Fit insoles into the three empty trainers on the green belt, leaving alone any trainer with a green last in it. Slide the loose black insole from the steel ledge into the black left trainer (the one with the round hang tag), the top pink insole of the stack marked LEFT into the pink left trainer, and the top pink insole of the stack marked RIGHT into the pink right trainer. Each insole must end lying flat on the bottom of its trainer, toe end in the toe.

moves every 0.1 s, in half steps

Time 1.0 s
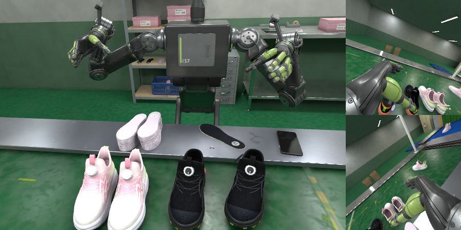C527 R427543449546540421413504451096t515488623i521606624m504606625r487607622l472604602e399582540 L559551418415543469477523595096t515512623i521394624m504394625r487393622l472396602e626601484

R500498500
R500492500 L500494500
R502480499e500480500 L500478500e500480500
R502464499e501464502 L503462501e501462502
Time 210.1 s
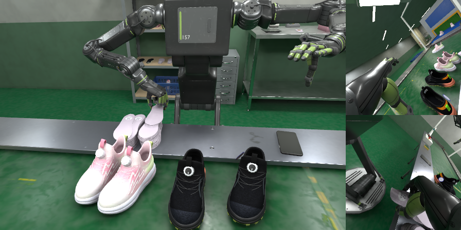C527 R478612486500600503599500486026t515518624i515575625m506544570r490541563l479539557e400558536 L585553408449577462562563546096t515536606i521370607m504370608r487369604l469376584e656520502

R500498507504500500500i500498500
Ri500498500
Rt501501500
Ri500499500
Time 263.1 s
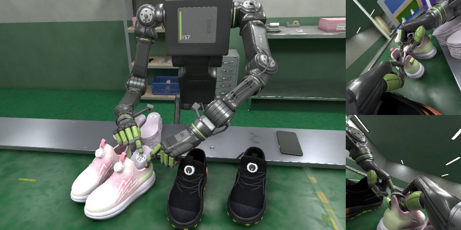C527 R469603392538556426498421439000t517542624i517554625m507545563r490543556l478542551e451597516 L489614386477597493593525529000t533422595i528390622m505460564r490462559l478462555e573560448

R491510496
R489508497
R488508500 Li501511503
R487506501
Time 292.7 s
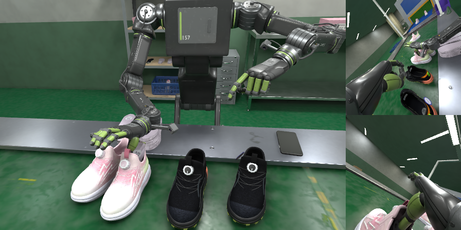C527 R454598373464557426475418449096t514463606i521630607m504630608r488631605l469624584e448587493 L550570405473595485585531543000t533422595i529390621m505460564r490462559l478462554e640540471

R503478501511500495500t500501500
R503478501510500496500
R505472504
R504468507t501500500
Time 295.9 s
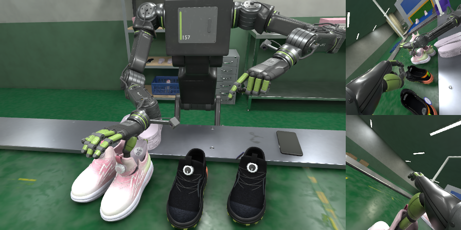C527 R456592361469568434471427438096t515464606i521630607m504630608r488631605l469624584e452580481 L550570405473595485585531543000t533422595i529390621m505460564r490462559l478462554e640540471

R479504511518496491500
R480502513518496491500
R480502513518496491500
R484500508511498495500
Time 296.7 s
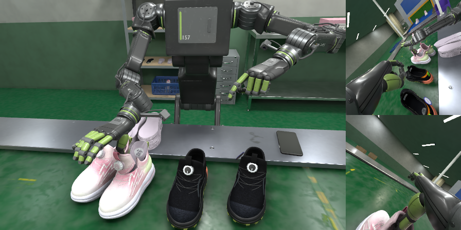C527 R452594364475579443468438428096t516464606i521630607m504630608r488631605l469624584e447579482 L550570405473595485585531543000t533422595i529390621m505460564r490462559l478462554e640540471

R503512498523504507500t499500500
R502514496527504509500
R502516496528504511500
R501518497530504510500
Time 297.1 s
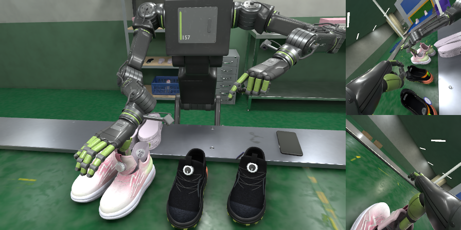C527 R453598363467587463470453417096t515463606i521630607m504630608r488631605l469624584e451574477 L550570405473595485585531543000t533422595i529390621m505460564r490462559l478462554e640540471

R503516498526504507500
R500508500515502505500
hold
hold
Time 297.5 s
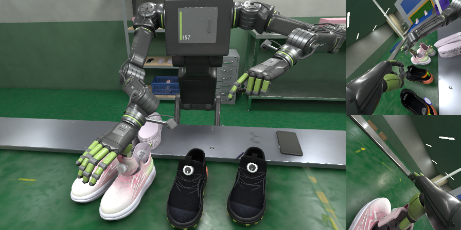C527 R453600363464589472470460413096t515463606i521630607m504630608r488631605l469624584e454571472 L550570405473595485585531543000t533422595i529390621m505460564r490462559l478462554e640540471

hold
hold
Rt499501500
R498502504
R499506506
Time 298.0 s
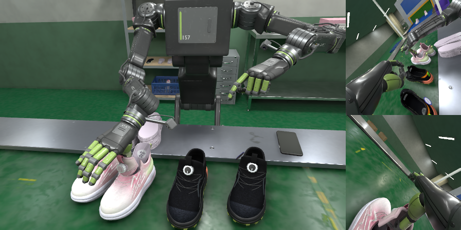C527 R453601363464589472470460413096t515464606i521630607m504630608r488631605l469624584e454571473 L550570405473595485585531543000t533422595i529390621m505460564r490462559l478462554e640540471

R497508507
R497508507t500500501
R496510505
R496512505
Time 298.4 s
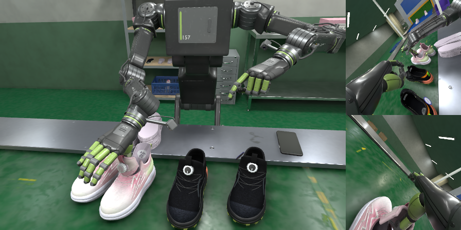C527 R453602364464589471470460413096t514464606i521630607m504630608r488631605l469624584e454572473 L550570405473595485585531543000t533422595i529390621m505460564r490462559l478462554e640540471

R494514506t501500500
R494516506t502500500
R493520504
R497498502
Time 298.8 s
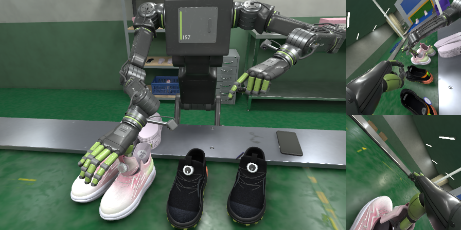C527 R454602364465589472470460413096t514464606i521630607m504630608r488631605l469624584e454572473 L550570405473595485585531543000t533422595i529390621m505460564r490462559l478462554e640540471

R494498502
Rt502500500
hold
hold
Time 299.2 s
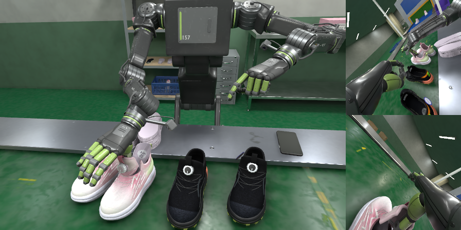C527 R453602364464589472470461413096t516464606i521630607m504630608r488631605l469624584e454572473 L550570405473595485585531543000t533422595i529390621m505460564r490462559l478462554e640540471

hold
hold
R489508497513504494500
R482514495526508488500t499500500
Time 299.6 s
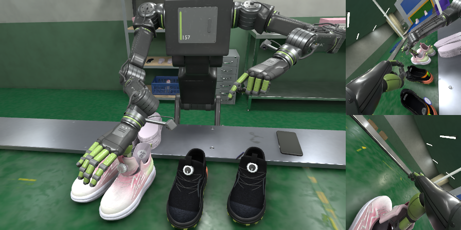C527 R452602364465591476468464412096t516464606i521630607m504630608r488631605l469624584e455570472 L550570405473595485585531543000t533422595i529390621m505460564r490462559l478462554e640540471

R486516497526508488500
R491516501520506490500
R492518503518504491500
R489520502516504492500
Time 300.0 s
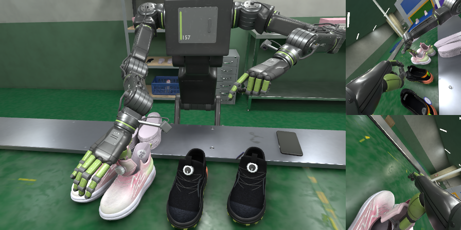C527 R451606364472596494462483409096t515464606i521630607m504630608r488631605l469624584e459563465 L550570405473595485585531543000t533422595i529390621m505460564r490462559l478462554e640540471

R496506500508502495500
hold
hold
hold
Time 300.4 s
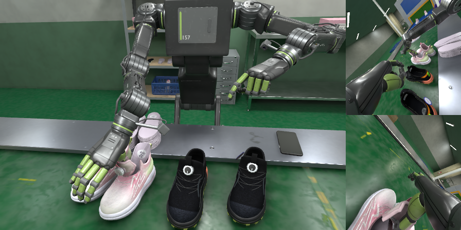C527 R451607364474597498460488409096t515464606i521630607m504630608r488631605l469624584e460560464 L550570405473595485585531543000t533422595i529390621m505460564r490462559l478462554e640540471

hold
R499500503
R501502502
R501504502
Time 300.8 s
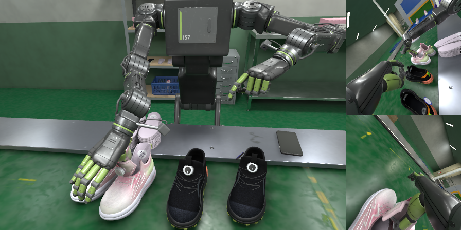C527 R451607364474597498460488409096t515464606i521630607m504630608r488631605l469624584e460560463 L550570405473595485585531543000t533422595i529390621m505460564r490462559l478462554e640540471

R501506502
R502506503
R502506503
R499508503
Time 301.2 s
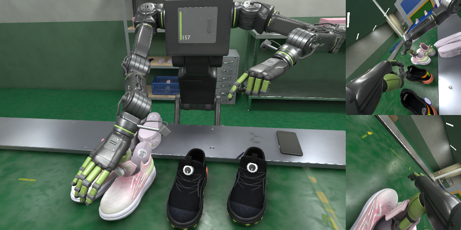C527 R451609364474597498461488409096t515464606i521630607m504630608r488631605l469624584e461560463 L550570405473595485585531543000t533422595i529390621m505460564r490462559l478462554e640540471

R498508504
R499510506498500501500
R499512506
R499512506
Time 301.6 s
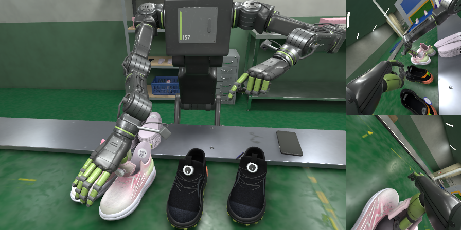C527 R452610364474597498460487409096t515463606i521630607m504630608r488631605l469624584e461560463 L550570405473595485585531543000t533422595i529390621m505460564r490462559l478462554e640540471

R497514507
R497516507498498501500
R497518507
hold
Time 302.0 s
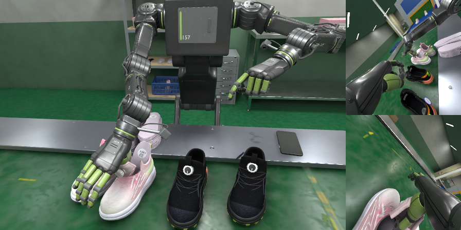C527 R452611363475597497461487409096t516463605i521630607m504630608r488631605l469624584e461560463 L550570405473595485585531543000t533422595i529390621m505460564r490462559l478462554e640540471

R498496504t499501501
R498496504499500503500
hold
hold
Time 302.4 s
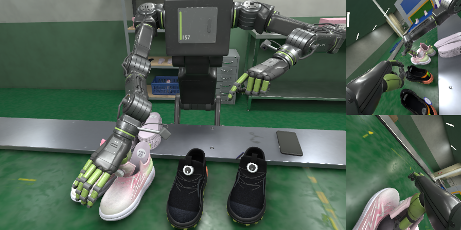C527 R452611363475597498461487409096t515464606i521630607m504630608r488631605l469624584e461560463 L550570405473595485585531543000t533422595i529390621m505460564r490462559l478462554e640540471

Rt499501500
hold
R496502505t499500500
R496504505498500501500
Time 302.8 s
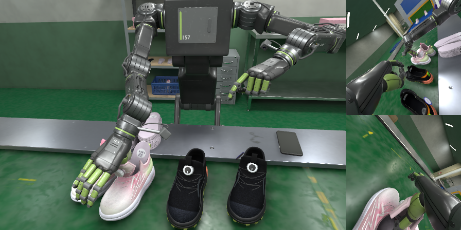C527 R452611364475597497461487409096t515464606i521630607m504630608r488631605l469624584e461560464 L550570405473595485585531543000t533422595i529390621m505460564r490462559l478462554e640540471

R496508505
R496512505
R496514505t499500500
R496516505499498503500
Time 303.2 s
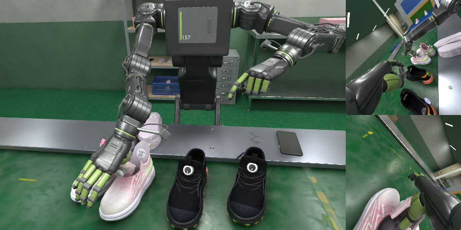C527 R452611363475597497461487409096t515463605i521630607m504630608r488631605l469624584e461560463 L550570405473595485585531543000t533422595i529390621m505460564r490462559l478462554e640540471

R495520508
R495522508
R495524508t498501501
R495526508
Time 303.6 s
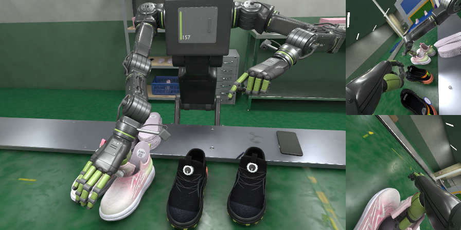C527 R452612363476597497461487409096t515463605i521630607m504630608r488631605l469624584e462559463 L550570405473595485585531543000t533422595i529390621m505460564r490462559l478462554e640540471

R498500501500500500500
hold
hold
hold
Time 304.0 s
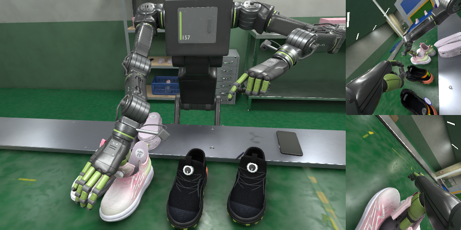C527 R452612363477597498461488409096t514464606i521630607m504630608r488631605l469624584e462559463 L550570405473595485585531543000t533422595i529390621m505460564r490462559l478462554e640540471

R499498506
hold
Rt501500500
R498496504
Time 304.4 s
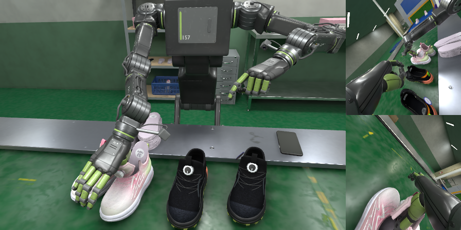C527 R452611363476597497461488409096t514464606i521630607m504630608r488631605l469624584e462559463 L550570405473595485585531543000t533422595i529390621m505460564r490462559l478462554e640540471

R499486506498500504500
R499474506494498506500t501499500
R499468506494498506500
R500470504490498504500
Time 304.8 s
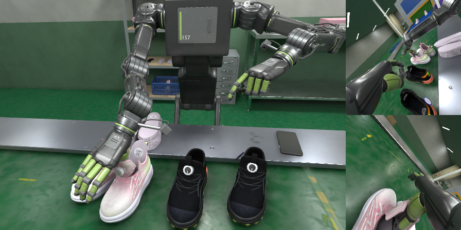C527 R452607363473596493462483409096t515463606i521630607m504630608r488631605l469624584e460562465 L550570405473595485585531543000t533422595i529390621m505460564r490462559l478462554e640540471

R503472508481498503500t499500499
R506474510471496502500t498500499
R506474510467496500500
R508474509467496500500t500500499
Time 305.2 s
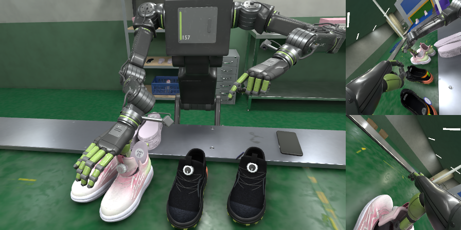C527 R453601364472592472465463414096t514463605i521630607m504630608r488631605l469624584e455571472 L550570405473595485585531543000t533422595i529390621m505460564r490462559l478462554e640540471

R508476509467494500500t501500500
R509478511469492500500
R511480517477490501500
R513484520481490500500
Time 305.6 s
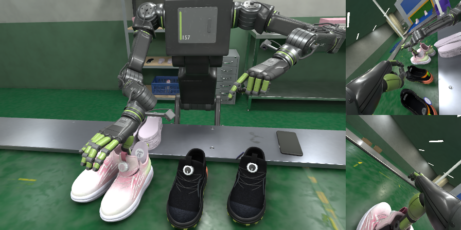C527 R456596366474584452470446421096t515463605i521630607m504630608r488631605l469624584e450578481 L550570405473595485585531543000t533422595i529390621m505460564r490462559l478462554e640540471

R511484521484488501500
R511484521484488501500
R512484523484488501500t500500501
R514486522482488502500
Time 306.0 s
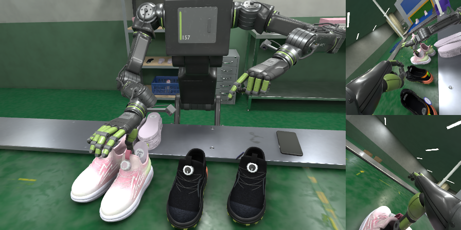C527 R459593370478577440477436426096t515463606i521630607m504630608r488631605l469624584e447583488 L550570405473595485585531543000t533422595i529390621m505460564r490462559l478462554e640540471

R513486520482488502500e479510527
R512482519486486500500e477506524
R510476515490484499500e476500518
R507470512493482500500
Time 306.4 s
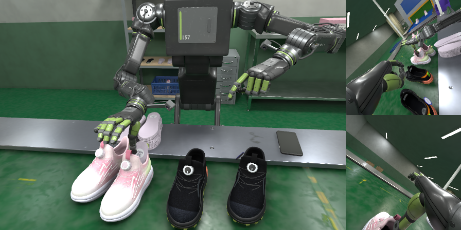C527 R462588373485570431486429431096t515463606i521630607m504630608r488631605l469624584e442584493 L550570405473595485585531543000t533422595i529390621m505460564r490462559l478462554e640540471

R506470510494482502500
R505470508494482502500
R508470509494482499500
R507472507496484500500
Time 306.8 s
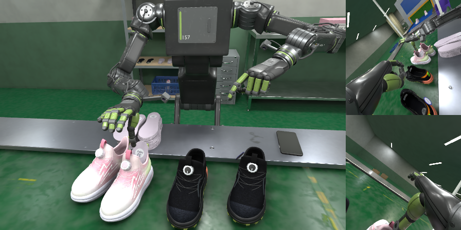C527 R464582374494567426495426433096t515463606i521630607m504630608r488631605l469624584e435582495 L550570405473595485585531543000t533422595i529390621m505460564r490462559l478462554e640540471

R503484505
hold
R499498503499498498500
hold
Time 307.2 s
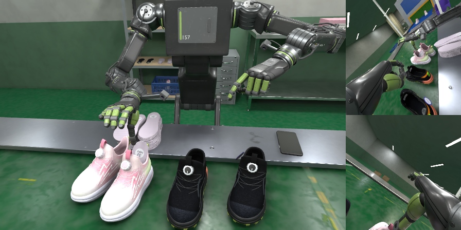C527 R464581375496567426497425433096t515463606i521630607m504630608r488631605l469624584e433581495 L550570405473595485585531543000t533422595i529390621m505460564r490462559l478462554e640540471

R498498501500500500500
L486504500501502497500
L454520491502506496500
L428534484503510493500
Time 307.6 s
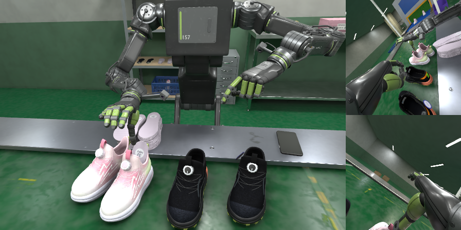C527 R464581375496567426497426433096t515463606i521630607m504630608r488631605l469624584e433581495 L544574404474596487587529541000t533422595i529390621m505460564r490462559l478462554e637542468

L417540481504512491500
L418538483504512491500
L418536483503512493500
L419538485502510492500
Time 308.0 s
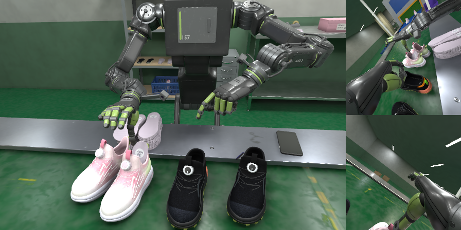C527 R464581374496567426497426433096t515463606i521630607m504630608r488631605l469624584e433581495 L526583399480598492592522533000t533422595i529390621m505460564r490462559l478462554e621547456

L419538485502510492500
L420538482504512491500
L420538482505512492500e408502463
L425538486503510493500e415504473
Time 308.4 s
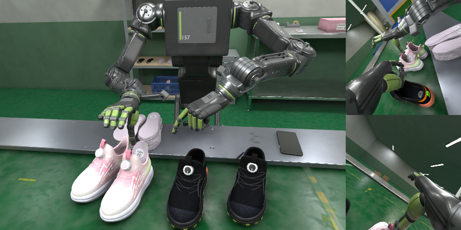C527 R464581374496567426497426433096t515463606i521630607m504630608r488631605l469624584e433581495 L509592395486599497596514525000t533422595i529390621m505460564r490462559l478462554e602550447

L443532491
L456530494
L462530496
L462530496
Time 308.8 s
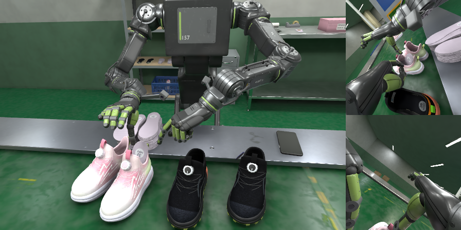C527 R464581375496567426497426433096t515463606i521630607m504630608r488631605l469624584e433581495 L498599393487599497596513524000t533422595i529390621m505460564r490462559l478462554e589552445

L462528496
L460528497
L459530495
L467526497
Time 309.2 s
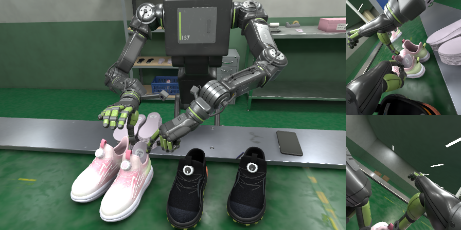C527 R464581374496567426497426433096t515463606i521630607m504630608r488631605l469624584e433581495 L489606392487599497596514524000t533422595i529390621m505460564r490462559l478462554e579555445

L484512501
hold
hold
hold
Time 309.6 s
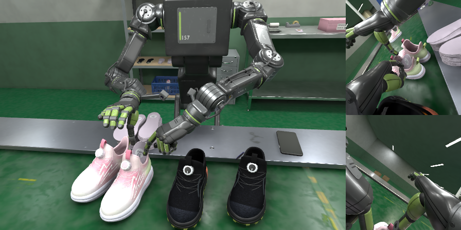C527 R464581374496567426497426433096t515463606i521630607m504630608r488631605l469624584e433581495 L488606392487599497596514524000t533422595i529390621m505460564r490462559l478462554e576555446

hold
hold
L503498501
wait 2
L501504502
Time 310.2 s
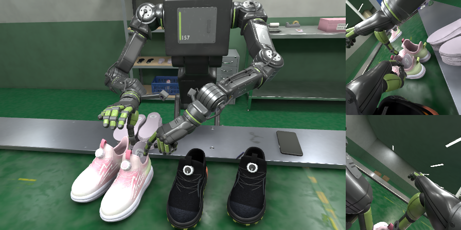C527 R464581374496567426497426433096t515463606i521630607m504630608r488631605l469624584e433581495 L488607391487599497596514524000t533422595i529390621m505460564r490462559l478462554e576555446

L499510503
L499512503
L500510500
L500510500
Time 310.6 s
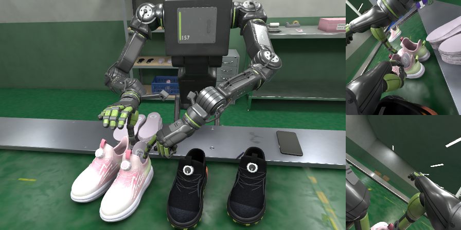C527 R464581374496567426497426433096t515463606i521630607m504630608r488631605l469624584e433581495 L488609391487599497596514524000t533422595i529390621m505460564r490462559l478462554e574557446

L501510502
L501506502
hold
hold
